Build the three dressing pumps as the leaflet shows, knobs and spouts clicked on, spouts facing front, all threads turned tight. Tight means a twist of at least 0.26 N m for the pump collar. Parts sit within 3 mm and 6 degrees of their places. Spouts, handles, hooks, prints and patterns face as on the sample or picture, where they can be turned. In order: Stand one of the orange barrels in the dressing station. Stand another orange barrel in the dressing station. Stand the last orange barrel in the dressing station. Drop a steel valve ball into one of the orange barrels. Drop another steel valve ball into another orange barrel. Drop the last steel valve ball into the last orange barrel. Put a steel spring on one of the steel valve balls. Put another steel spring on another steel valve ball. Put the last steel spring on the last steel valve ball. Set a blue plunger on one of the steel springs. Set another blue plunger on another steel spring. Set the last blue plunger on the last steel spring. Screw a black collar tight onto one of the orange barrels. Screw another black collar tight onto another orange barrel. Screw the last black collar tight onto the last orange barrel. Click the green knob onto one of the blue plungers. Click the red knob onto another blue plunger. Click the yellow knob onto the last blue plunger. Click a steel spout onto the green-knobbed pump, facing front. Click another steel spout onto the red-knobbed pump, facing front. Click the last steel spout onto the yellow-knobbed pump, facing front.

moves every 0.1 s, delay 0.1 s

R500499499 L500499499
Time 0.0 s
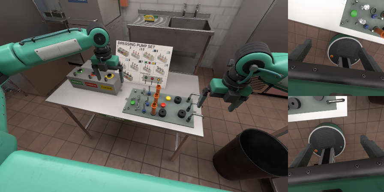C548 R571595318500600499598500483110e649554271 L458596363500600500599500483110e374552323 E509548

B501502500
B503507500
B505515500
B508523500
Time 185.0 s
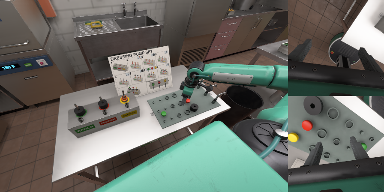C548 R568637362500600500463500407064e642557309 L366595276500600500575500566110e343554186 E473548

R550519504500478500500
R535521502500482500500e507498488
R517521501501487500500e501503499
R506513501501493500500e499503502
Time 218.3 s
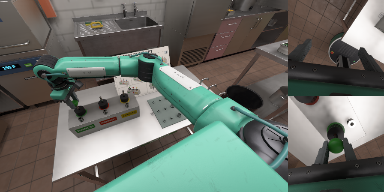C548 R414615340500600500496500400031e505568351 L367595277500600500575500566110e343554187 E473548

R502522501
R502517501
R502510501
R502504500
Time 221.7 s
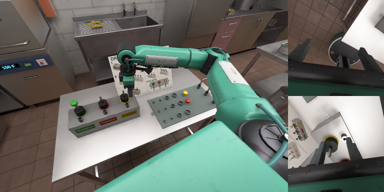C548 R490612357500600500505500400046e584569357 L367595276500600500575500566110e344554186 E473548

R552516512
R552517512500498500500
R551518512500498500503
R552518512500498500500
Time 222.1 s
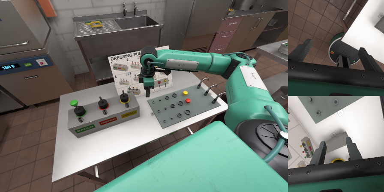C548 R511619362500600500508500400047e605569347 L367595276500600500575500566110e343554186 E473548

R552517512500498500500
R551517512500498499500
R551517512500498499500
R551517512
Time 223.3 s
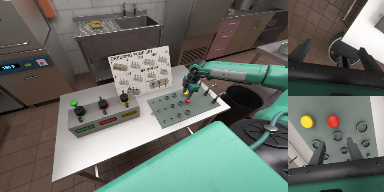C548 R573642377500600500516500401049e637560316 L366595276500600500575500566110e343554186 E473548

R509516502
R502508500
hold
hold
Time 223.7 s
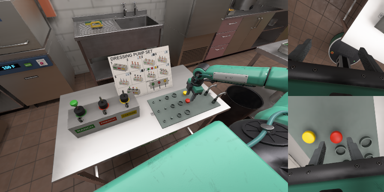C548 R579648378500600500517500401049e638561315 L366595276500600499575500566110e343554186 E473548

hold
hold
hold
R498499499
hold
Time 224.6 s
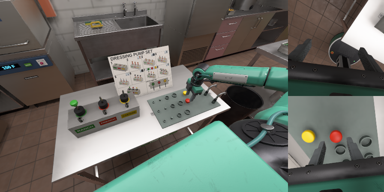C548 R579648378500600500517500401049e638561316 L366595276500600499575500566110e343554186 E473548

R501521499
R500521499
R500517499
R500511499
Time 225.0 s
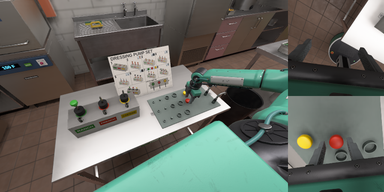C548 R579657378500600500517500401049e636564318 L366595276500600499575500566110e343554186 E473548

R501505499
R500501499
hold
R500499499500500500475
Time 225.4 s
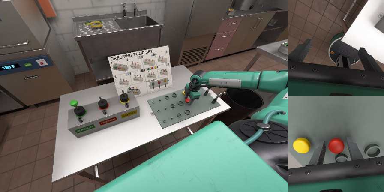C548 R579660378500600500517500401049e636564318 L366595276500600499575500566110e343554186 E473548

hold
hold
hold
hold
R500499499501500500491
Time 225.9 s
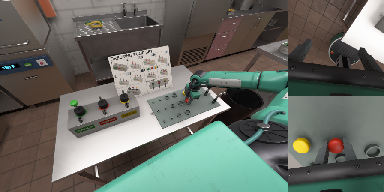C548 R579660378500600500517500401032e636564318 L366595276500600499575500566110e343554186 E473548

hold
R500499499
hold
R500497499
R499487499
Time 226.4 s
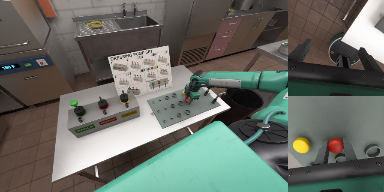C548 R579660378500600500517500401032e636564318 L366595276500600499575500566110e343554186 E473548

R496477498
R481471495500499500500
R463471491499498500500e492502512
R451472490500497500500e486505519
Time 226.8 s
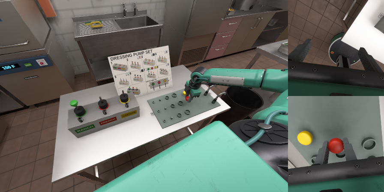C548 R573650377500600500518500402032e635563319 L366595276500600499575500566110e343554186 E473548

R449475489500498500500
R449476488500498500500
R449476487500498500500
R449476488500498500500
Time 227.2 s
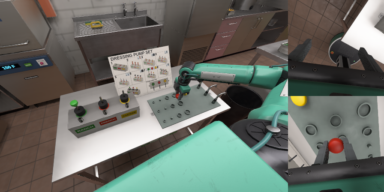C548 R552640373500600501521500402032e628566328 L366595276500600499575500566110e343554186 E473548

R449476488500498500500
R449476488499497500500e468505530
R449476488
R449475488500498501500
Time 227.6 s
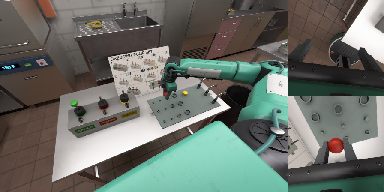C548 R530630369500600500524500403032e615569340 L366595276500600499575500566110e343554186 E473548

R449476488500497501500
R449476488
R449476488500498500500
R449476488500498500500
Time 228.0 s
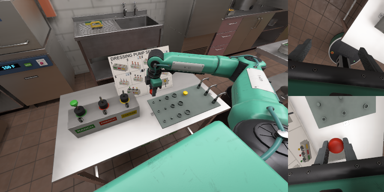C548 R511621365500600500527500404032e602570349 L367595276500600499575500566110e343554186 E473548

R450476488500497500500
R450476488e449493518
R449478487500498500500e447492515
R448480487500498501500e443492512
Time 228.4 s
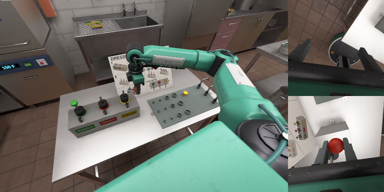C548 R490612360501600500530500405032e581569358 L367596276500600499575500566110e344554186 E473548

R448483488501497501500e446491509
R447484488e445491506
R448485488500498500500e444492502
R448487487500498500500e443494498
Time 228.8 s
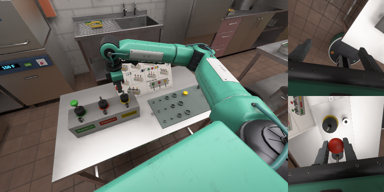C548 R464603355500600500534500406032e551563363 L367595276500600499575500566110e344553186 E473548

R451490489501497501500
R466502492
R482511495500499501500
R495510499
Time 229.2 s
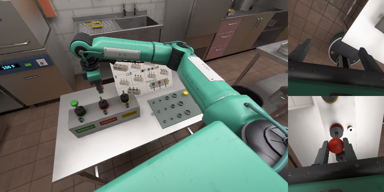C548 R446603351500600500537500407032e536564361 L367596276500600500575500567110e344554186 E473548

hold
hold
hold
hold
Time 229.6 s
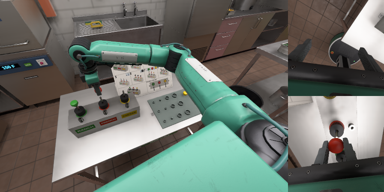C548 R445604351500600500537500407032e535564361 L367596276500600500575500566110e344554186 E473548

hold
R503500499
hold
R503499500
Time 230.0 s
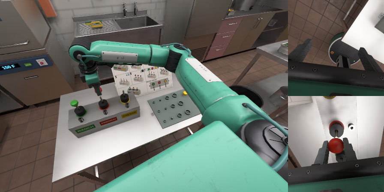C548 R445605351500600500537500407032e536565361 L367596276500600500575500566110e344554186 E473548

hold
hold
hold
R499507498
R498515497499500499500
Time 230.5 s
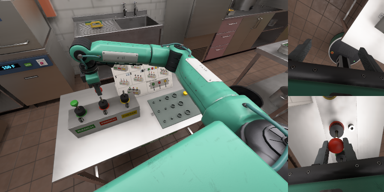C548 R445605351500600500537500407032e536565361 L367596276500600500575500566110e344554186 E473548

R498516498
R499511500
R501509499
R502509499
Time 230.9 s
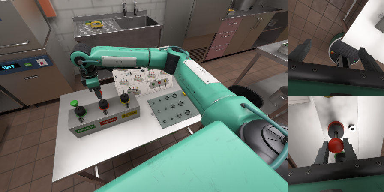C548 R444611351501600499537499407032e535568360 L367596276500600500575500566110e344554186 E473548

R502510500
R501511500
R501512500
R501514499
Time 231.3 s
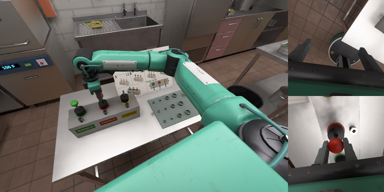C548 R444615351501600499537499407032e535570360 L367596276500600500575500566110e344554186 E473548

R502519499
R502524500
R502525500
R502523500
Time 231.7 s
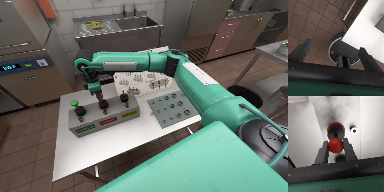C548 R443616352500600500537500407032e534571362 L366596277500600500575500566110e343554188 E473548

R502518500
R502511500
R502505499
R502500499
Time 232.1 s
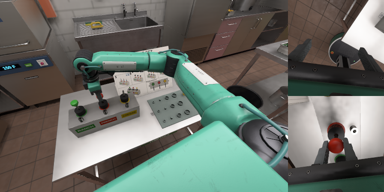C548 R443615352500600499537499407032e534570361 L366596277500600500575500566110e343554187 E473548

R502499499
hold
R502499498
hold
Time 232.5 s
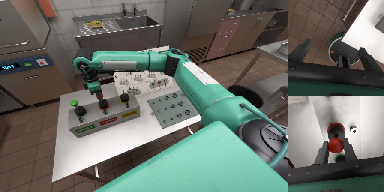C548 R444615351501600499537499407032e535570360 L367595276500600499575500566110e344554186 E473548

hold
R502499500500500500511
hold
hold
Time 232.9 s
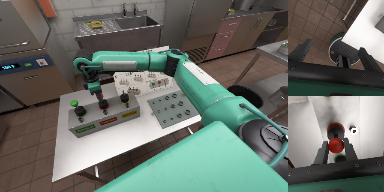C548 R444615351501600499537499407043e535570360 L367595276500600500575500566110e344554186 E473548

hold
R501497499
R501488499
R504479501
R518477506
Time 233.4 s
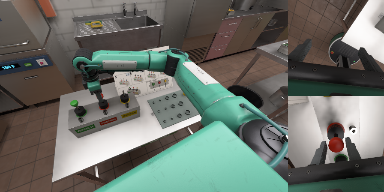C548 R444612351501600499537499407043e535568360 L367596276500600500575500566110e344554186 E473548

R534481511
R546491515
R551500517500500500503
R552506518
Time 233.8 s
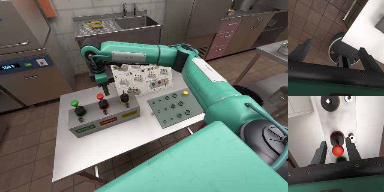C548 R458606356501600499537499407043e552566362 L367596276500600500575500566110e344554186 E473548

R551508518
R551509517
R551510517
R552513517
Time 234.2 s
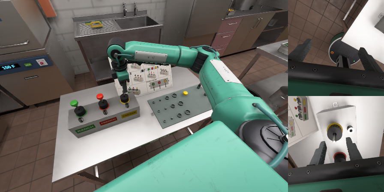C548 R480610363501600500537499407046e574568360 L367596276500600500575500566110e344554186 E473548

R551515517
R550516517
R549516517
R549516517
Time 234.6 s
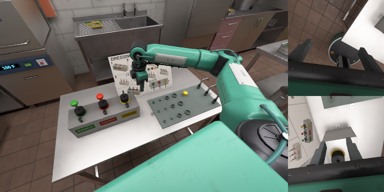C548 R498616369501600499537499407046e589569355 L367596276500600500575500566110e344554186 E473548

R550516517
R549516517
R549517516500500500503
R549517516
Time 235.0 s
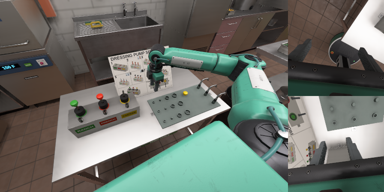C548 R522624377501600499537499407046e610569344 L367595276500600500575500566110e343554186 E473548

R549516517
R549516517501500500500
R550517517
R549517516
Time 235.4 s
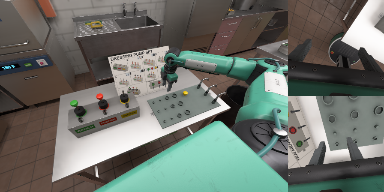C548 R540630384500600499537499407049e619568337 L367596276500600500575500566110e343554186 E473548

R550516517
R549516516
R549516516
R548518516
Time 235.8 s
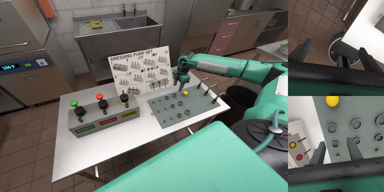C548 R563638391500600500537499407049e629566327 L366595276500600500575500566110e343554186 E473548

R544519514
R530519509
R515519504
R504512501e497500504
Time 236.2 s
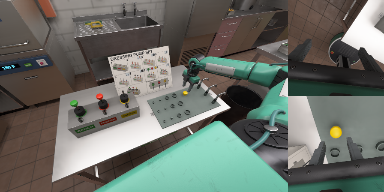C548 R579647397500600500537500407049e630567325 L366595276500600499575500566110e343554186 E473548

hold
hold
hold
hold
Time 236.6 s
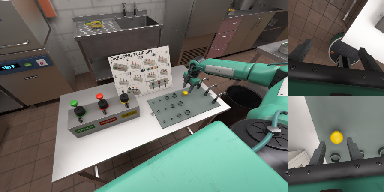C548 R579649397500600500537500407049e630566325 L366595276500600499575500566110e343554186 E473548

hold
R499499499
hold
R499499498
hold
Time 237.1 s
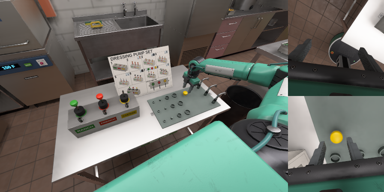C548 R579649397500600500537500407049e630566325 L366595276500600499575500566110e343554186 E473548

hold
hold
R500507499
R501516499
R501520499
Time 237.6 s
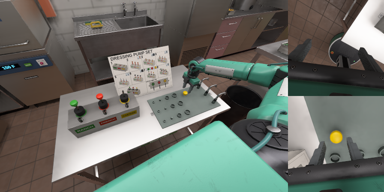C548 R579651397500600500537500407049e630567326 L366595276500600500575500566110e343554186 E473548

R500519500
R500516499
R500511499
R501505499
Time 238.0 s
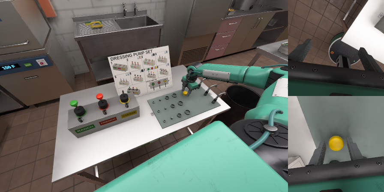C548 R579659397500600500537499407049e628569327 L366595276500600499575500566110e343554186 E473548

R500501499
hold
R500499499501499500475
hold
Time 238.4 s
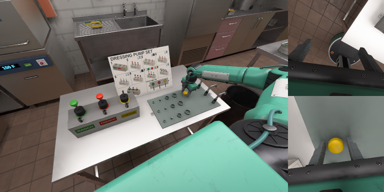C548 R579660397500600500537500407043e628569327 L366595276500600499575500566110e343554186 E473548

R500499499500500500500
hold
hold
R500499500500500500491
hold
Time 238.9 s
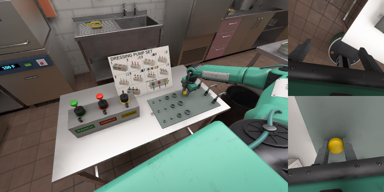C548 R579660397500600500537500407032e628569327 L366595276500600499575500566110e343554186 E473548

hold
hold
R500488499
R496476497
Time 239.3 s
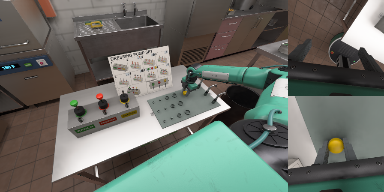C548 R579660397500600500537500407032e628569327 L366595276500600499575500566110e343554186 E473548

R481469492
R465470487
R455472484
R451473483
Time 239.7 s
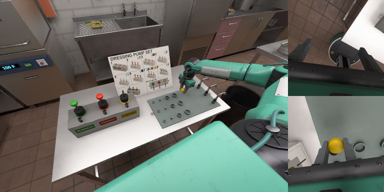C548 R566646393501600500537500407032e628567328 L366595276500600499575500566110e343554186 E473548

R451474483
R451474483500500501500
R451475482e480501519
R451475482e477500521
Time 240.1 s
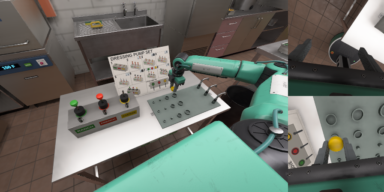C548 R548637387500600500537500407032e624568333 L367595276500600499575500566110e343554186 E473548

R451474483
R452475483
R451474483
R451474482
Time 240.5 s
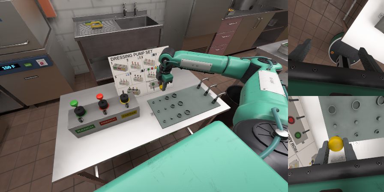C548 R527627380500600500537500407032e613569342 L367596276500600499575500566110e343554186 E473548

R452474482
R452475483
R452475483e457493522
R452475483e456492520
